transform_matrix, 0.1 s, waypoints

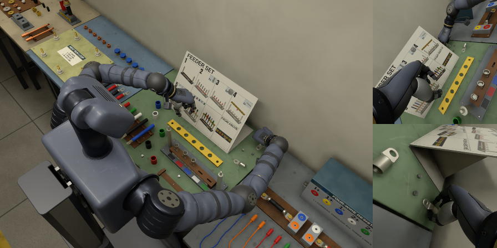R 717 -166 815, 46 -4 -89, 7 100 0, 15, tips 15 26 125, 15 68 126, 6 43 74, -10 40 66, -22 39 59. L 476 104 1006, 0 0 -100, -87 50 0, 18, tips 15 -24 125, 15 -70 125, 7 -44 74, -10 -40 66, -22 -39 60. Base. Camera -94 -491 2027, 42 43 -80, 72 -70 0
right matrix: -0.886 0.070 0.459 0.717 0.060 0.998 -0.035 -0.166 -0.460 -0.003 -0.888 0.815; gripper: 0.015; thumb: 0.015 0.026 0.125; index: 0.015 0.068 0.126; middle: 0.006 0.043 0.074; ring: -0.010 0.040 0.066; little: -0.022 0.039 0.059
left matrix: -0.499 -0.866 -0.001 0.476 -0.866 0.499 0.000 0.104 0.000 0.001 -1.000 1.006; gripper: 0.018; thumb: 0.015 -0.024 0.125; index: 0.015 -0.070 0.125; middle: 0.007 -0.044 0.074; ring: -0.010 -0.040 0.066; little: -0.022 -0.039 0.060
base: 0.000 0.000 0.000

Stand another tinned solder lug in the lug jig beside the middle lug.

right matrix: -0.886 0.070 0.459 0.717 0.060 0.998 -0.035 -0.166 -0.460 -0.004 -0.888 0.817; gripper: 0.009; thumb: 0.016 0.031 0.125; index: 0.016 0.061 0.126; ring: -0.010 0.040 0.065; little: -0.021 0.039 0.058
left matrix: -0.501 -0.866 -0.002 0.477 -0.866 0.501 0.000 0.104 0.002 0.002 -1.000 1.006; gripper: 0.017; index: 0.015 -0.069 0.125; middle: 0.006 -0.043 0.073; little: -0.021 -0.039 0.060
